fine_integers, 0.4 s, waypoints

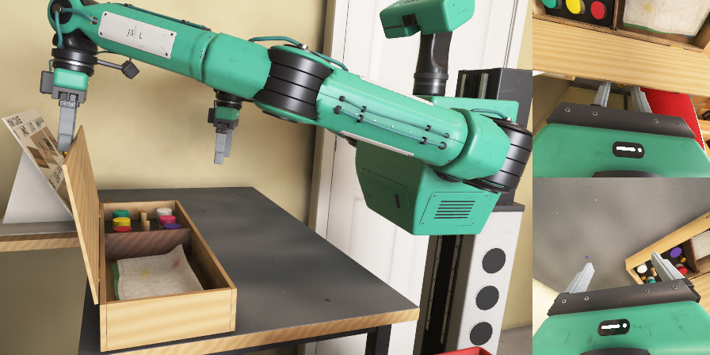R 512 -145 193, 8 -2 -100, 26 97 1, 108. L 813 115 248, 13 2 -99, -15 99 0, 38. Base. Camera 632 881 351, -22 -96 -20, -98 21 6
51163,-14481,19269,3946,30352,-80,10810,81281,11485,24764,-2340,30040,158,3848,0,0,0

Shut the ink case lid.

51153,-14510,19273,3947,30352,-77,10810,81440,11499,23758,-2347,30050,130,3848,-1,0,-2
